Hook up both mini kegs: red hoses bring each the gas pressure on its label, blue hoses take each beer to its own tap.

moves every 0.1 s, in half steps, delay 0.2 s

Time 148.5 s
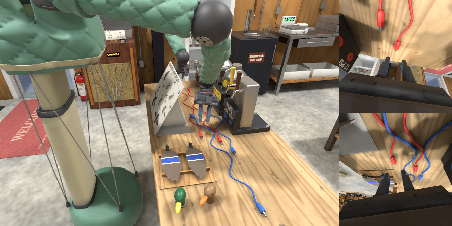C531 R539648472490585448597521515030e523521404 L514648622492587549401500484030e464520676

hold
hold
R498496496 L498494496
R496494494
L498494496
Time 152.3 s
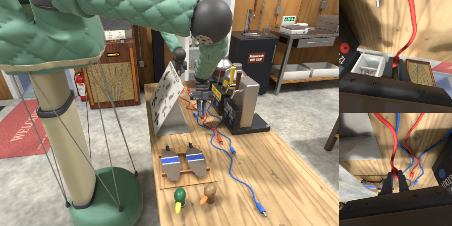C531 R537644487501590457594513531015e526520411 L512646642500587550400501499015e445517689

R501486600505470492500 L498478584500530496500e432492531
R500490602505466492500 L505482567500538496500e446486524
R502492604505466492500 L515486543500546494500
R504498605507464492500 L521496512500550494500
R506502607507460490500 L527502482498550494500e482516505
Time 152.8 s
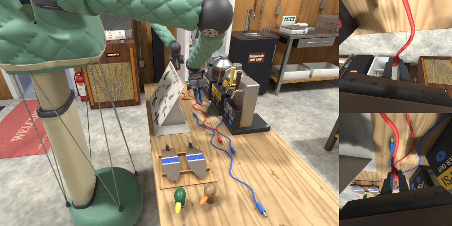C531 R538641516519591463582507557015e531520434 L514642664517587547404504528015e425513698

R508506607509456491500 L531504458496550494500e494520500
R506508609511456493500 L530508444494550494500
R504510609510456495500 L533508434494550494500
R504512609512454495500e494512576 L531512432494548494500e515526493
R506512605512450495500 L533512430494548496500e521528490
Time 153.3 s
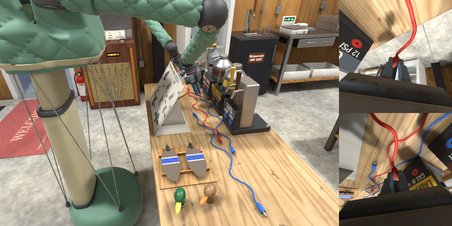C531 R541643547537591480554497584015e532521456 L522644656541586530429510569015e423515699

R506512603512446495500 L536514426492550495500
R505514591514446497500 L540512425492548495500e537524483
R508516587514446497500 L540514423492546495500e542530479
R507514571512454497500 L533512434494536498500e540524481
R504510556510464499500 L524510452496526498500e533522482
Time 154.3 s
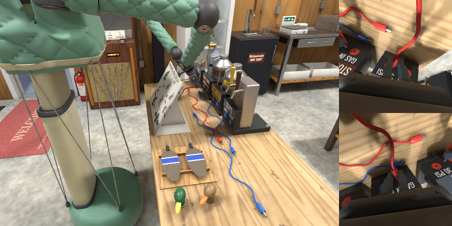C531 R544651589539589525485480597015e529525475 L539651626553584490485521597015e433525693

L500498494
hold
hold
hold
hold
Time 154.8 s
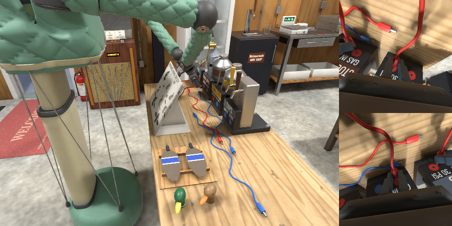C531 R545651591539589525485480597015e529525476 L540652624553584490485521597015e434526692

hold
R508500499 L508498499
R518502499 L518500497
R520502499 L520500497
R516498499 L514498499
R514496499 L512496501
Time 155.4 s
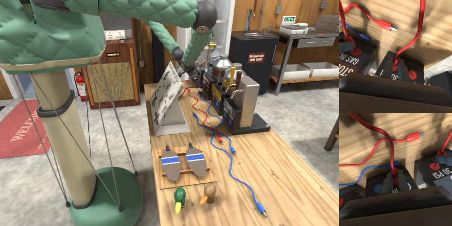C531 R548652591539589525485480597015e528526477 L543652624553584490484521597015e437526691

R512496501 L510496501
R512496499 L506496500
hold
R504498498
hold
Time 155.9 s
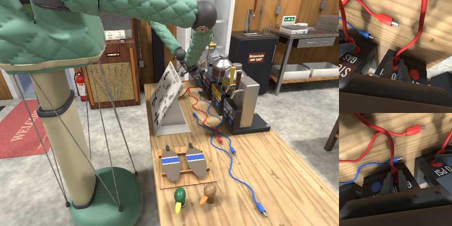C531 R550652592539589525485480597015e528525477 L545653625553585490485521597015e439526691

R506498498 L506496500
R512498499 L514496501
R520498501 L520496501
R522498502 L524496502
R528498502 L528496504
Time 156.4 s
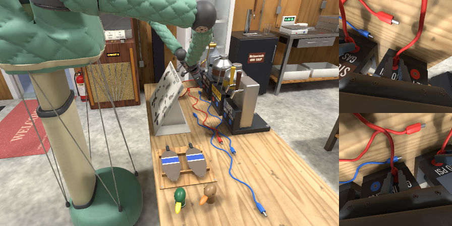C531 R552652592538589525485480597015e528526478 L546653625552585490485521597015e440526690

R534498503502500498500 L534496505
R536498505 L540496505
R534498503 L534496505
hold
hold
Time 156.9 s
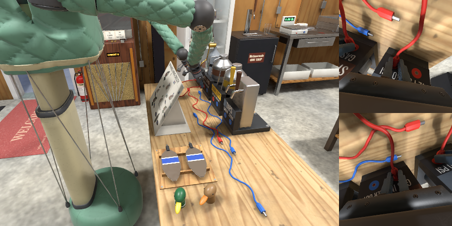C531 R553652592535590525485480597015e528526478 L548653625551585490485521597015e443525688

R516498501 L516496503
R502500498503500490515 L502496500502498494515
R498500498 L498496500
L500496498
R500498496 L492494495500500496500
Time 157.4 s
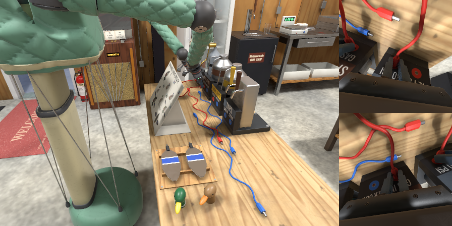C531 R553652592537589525485479597019e528526477 L549653625552585490485520597030e442526689

R494490498500500498500 L492490497500500500500 B500500500
R492490497500500500500
L496494496
hold
hold
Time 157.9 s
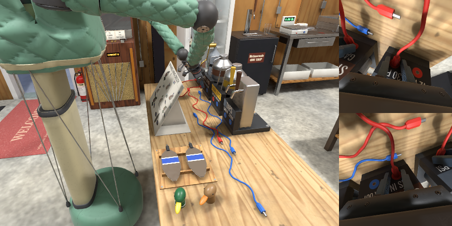C531 R554651592538589525485479597030e529525477 L548653625552585490485520597030e441525690

R485472485500510500500 L490482497502496498500
R472448468500520498500 L480464497502488498500
R473442438498532498500 L470450494502480500500
R479454408498540498500 L465448491504472500500
R490476393498540498500 L469458490504466500500
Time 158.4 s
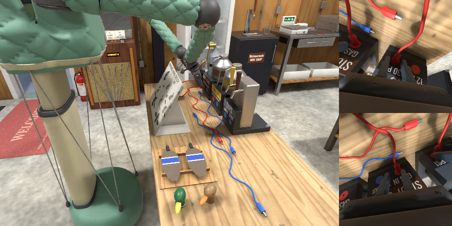C531 R550645587541589521495479598030e530522473 L546648625553585495479520596030e438525691

R503494384498540498500e504504442 L477476490504460502500e515512491
R511506384498538500500 L487492491504460502500
R512512387496536500500 L495502492504462500500
R508514386496536500500 L493510491504462502500
R505508384496536498500 L491508489504460502500
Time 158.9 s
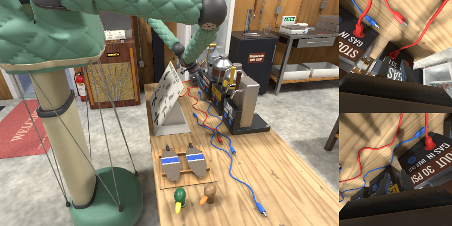C531 R550641558547588503531481593030e532519454 L540641623550585515447516583030e436527692

R503504384496532498500e496504440 L487504485504460502500
R498502388496530500500 L485502481504462504500e547526467
R499498386496532500500 L488502477504462504500e551524464
R496496387496530500500 L488500475506462504500
R497496383496530500500 L486502473504460506500
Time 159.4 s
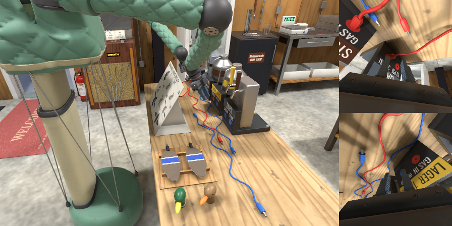C531 R551643523545588483561483577030e531520431 L537643619537586537418511555030e447535684

R497496385496530500500 L486500473504460506500
R497498383496534502500 L484502473504460506500
R499500386496536502500 L484504473502462506500
R502504388496538502500e480506442 L484504475500462506500
R504506386496542502500e480504446 L486504475500460506500
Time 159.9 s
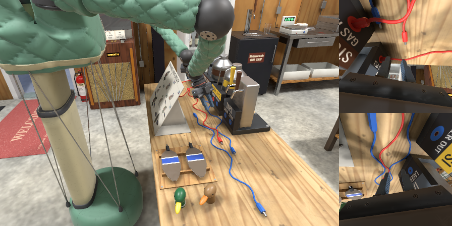C531 R551643492537587468582486556030e526519408 L534645612515586549402505521030e456542676

R506508386496544502500 L488504477500464504500
R506508392496542502500 L488504479500468504500
R505508410496536502500 L489504483500474504500
R503504438498526502500 L495500488500482502500
R500500468
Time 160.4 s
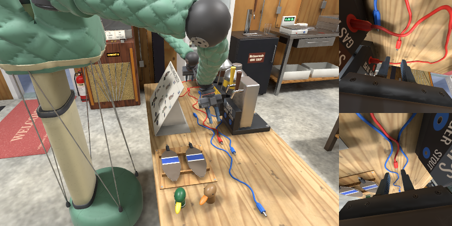C531 R553646465521586454597489523030e520520394 L531647606496587550400501491030e460548670

R499498490500504500500 L496498498500498500500
hold
hold
L498498500
hold
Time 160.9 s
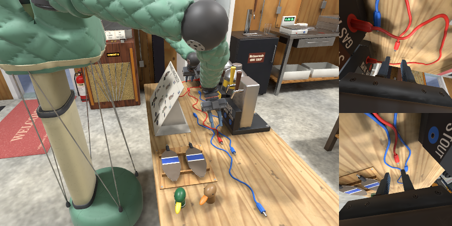C531 R553647459516586452598490515030e517521389 L530647605493586550401500485030e461549669

hold
hold
R496498502 L496498500
L496498502
hold
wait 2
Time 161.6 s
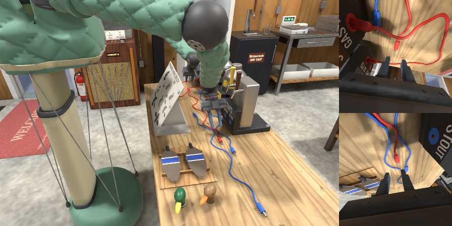C531 R553647459516586452598490515030e517521389 L530647606493586550401500485030e461549669

R506520494506498500495 L498520504494500500500
R513542489512496501500 L497544510490502497500
R515554485514494501500 L497554514488502497500
R517550485514494501500e494528500 L499552514488502497500
R511540491510498501500e498524506 L499542510492502499500
R506530496506498500500e501522512 L500530504496500500500
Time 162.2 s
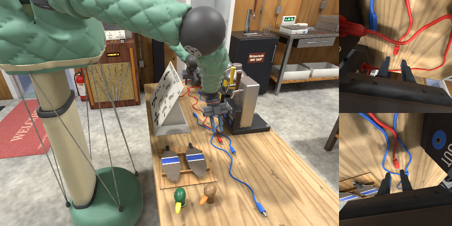C531 R556656457517590460598489517025e515526387 L530657608494590543401500486030e457553670

R502526498 L498524500
R500522500 L496522500
R500512500 L498512500
hold
hold
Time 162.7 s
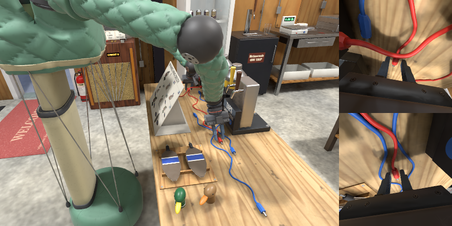C531 R558664456517592463598489518025e515529388 L530665609494591541401500486030e456556669

R496496500500500500475 L498496500500500500470
hold
hold
hold
hold
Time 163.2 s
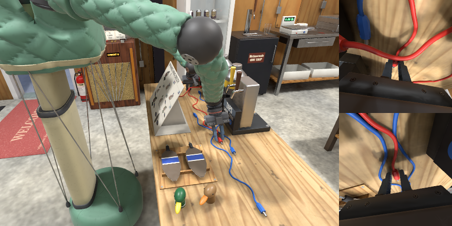C531 R558665456517592463598489518015e515530388 L530665609494591541401500486016e456556668

hold
R494468506496500500500 L496474502
R487436515494498500500 L496446504500502498500
R482418531492494497500 L495426510502504500500
R478420547490490499500 L493420518502508500500
R479436571492480501500e532474555 L494428532502520500500
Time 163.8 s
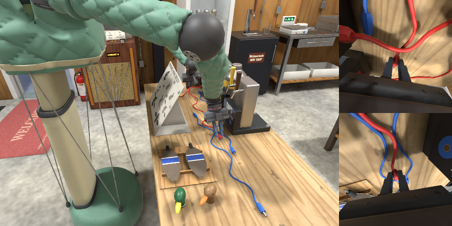C531 R557658458517591462598489519015e515526387 L530660609495591541401501487015e455553671

R481460589496470502500e535484569 L495452546502534500500
R482472601498466502500e534494577 L498472554500542500500
R484478601500464502500e531498574 L498488556500544500500
R486484601500458504500e528498576 L498494552500546500500
R491492600498452504500e528496582 L497496546500546500500
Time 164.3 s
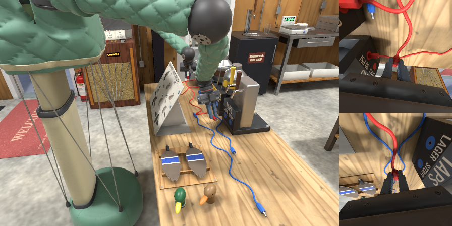C531 R552643481527589462590492543015e524518403 L529645621507591542401500515015e446540683

R495498592498448504500 L499496540500546500500
R498504584498446504500 L503500538502546500500
R501510572498446502500 L506502531502544498500e483478515
R503514570498444502500 L506504527500546498500
R503516570498444502500 L508504521500548500500
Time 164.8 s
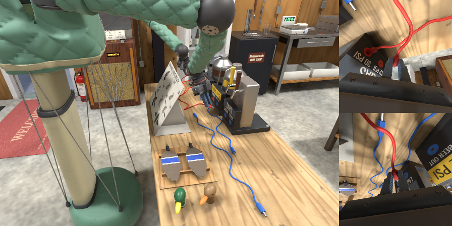C531 R550643505537589473564496577015e529516419 L530645632522590536415500553015e437534689

R501514570496446502500e501532534 L509508515500546500500
R501516570498446502500e500536532 L511510513500546498500
R499520566500446502500e503520542 L514512507502544498500
R500518560500452500500e505508546 L514510505502544498500
R500518552500460500500e505506546 L512512507500544500500
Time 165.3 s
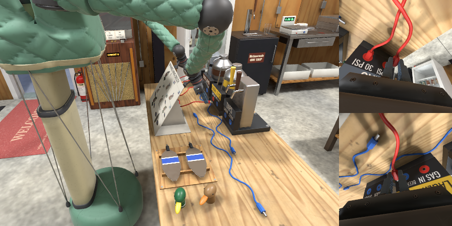C531 R551648528545589495511500599015e531520432 L533648639538590522450500586015e430528694

R499510542502474500500 L510510507500540500500
R502504528500488500500 L508508503500532500500
R503502520500496500500 L512504501500518498500
R505502518 L514504501
L508502499500502500500
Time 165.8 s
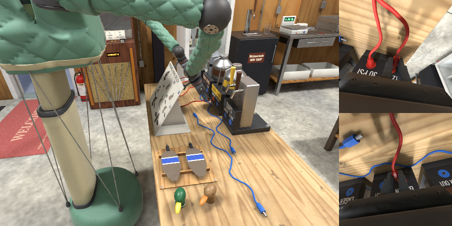C531 R552652539545589507485500599015e532520439 L536652641543590508482500598015e429526695

R500498500
hold
hold
hold
L498496498
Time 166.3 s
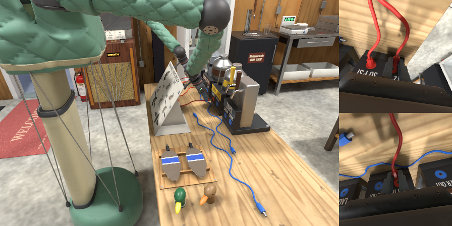C531 R553653542545589507485500599015e532521442 L538653641544590507485500599015e430526694

hold
hold
R506496498500500502500e498512502 L506496498500500502500
R514494499e496518496 L514494499
R514496499e496520498 L514496497502500502500
R514498497e496522500 L512498497
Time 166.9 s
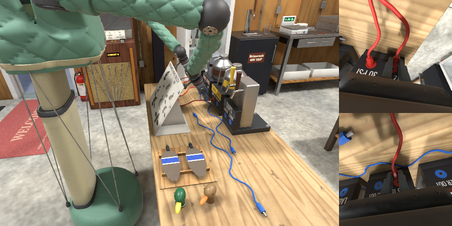C531 R555652542544590507485500599015e531522440 L540653641543590506485500599015e432526694

R514496499e496520500 L512496499
R512496501e498514506 L510494501
R508498499e499510512 L508496501
Re501502514
hold
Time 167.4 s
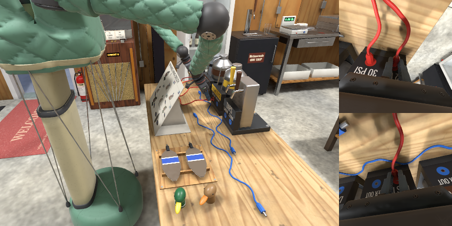C531 R557652543543590507485500599015e531525439 L543653642542590507484500599015e435526692

hold
R512498499 L512496499
R520496499 L520496501
R524498500 L522496502
R528498500 L526496502
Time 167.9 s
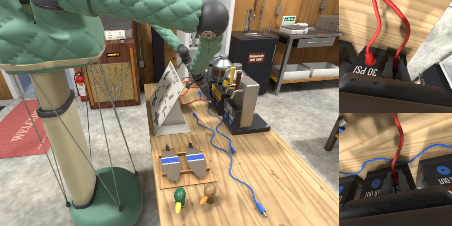C531 R559652543543590507485500599015e531524439 L544653642542591507484499599015e435526692

R534498503 L532496502
R532498502 L534496505500500496500
R534498503
L532496504
hold
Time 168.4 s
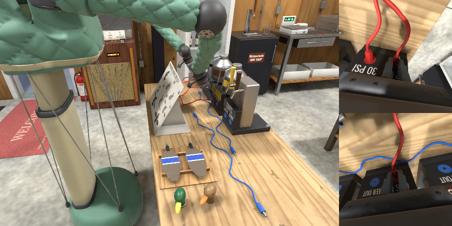C531 R560652543541591506484500599015e531524441 L546653642540592507485500599015e438526691

hold
R516498499 L516496501
R502498498503500492515 L502498498501500492515
R498498498 L500496498
hold
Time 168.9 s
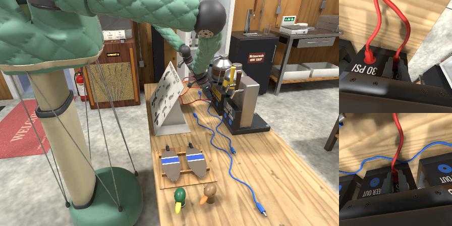C531 R560652543541591506485500599015e531524440 L546653642540592506485500599015e438526691

hold
L494496496
R500498496500500496500
R500498496
hold
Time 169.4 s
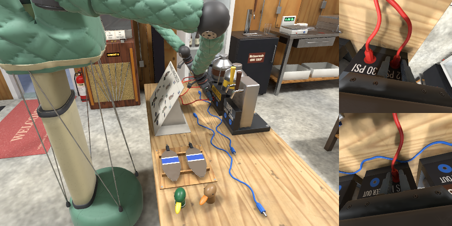C531 R560652543543590507485500599030e531524439 L546653642542590506485500599030e436526692

hold
hold
R494492496 L496494498500498500500
R483472485500508500500 L488478495502494500500
R474450470500518500500 L479460488502488500500e500490502
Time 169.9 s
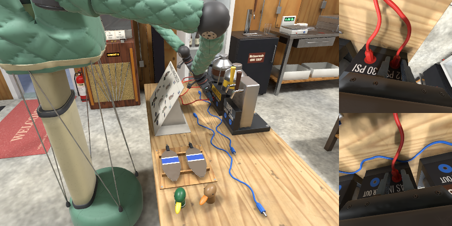C531 R560652543544590507485500599030e531524439 L546652642542590507484500599030e436526692

R472444442500524498500 L470448474502478498500e500490502
R478452412500528498500 L467444455502470498500
R488472393500530498500 L473456436502466498500
R498488388500528500500 L484472425502466500500
R506500388500524500500 L494488421502468500500
